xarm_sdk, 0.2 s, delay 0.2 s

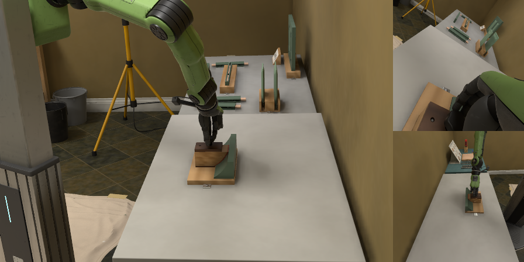R 289 -433 104, 2 -1 -100, 95 30 2, 36, tips 15 21 124, 23 72 125, 7 72 125, -10 40 65. Base. Camera -1076 -1287 771, 78 51 -37, 53 -84 -5
arm.set_servo_cartesian([289.4, -433.5, 104.1, 179.1, 0.8, 107.4])
arm.set_gripper_position(319)
arm.move_thumb(14.9, 21.1, 124.4)
arm.move_index(23.3, 72.4, 125.5)
arm.move_middle(6.6, 72.0, 125.0)
arm.move_ring(-9.7, 39.9, 65.3)
base.move(0.0, 0.0, 0.0)

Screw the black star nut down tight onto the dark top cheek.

arm.set_servo_cartesian([289.5, -433.5, 104.0, 179.2, 0.7, 107.0])
arm.set_gripper_position(268)
arm.move_thumb(14.9, 26.1, 124.4)
arm.move_index(23.3, 67.4, 125.5)
arm.move_middle(6.6, 67.0, 125.0)
arm.move_ring(-9.8, 40.6, 64.9)
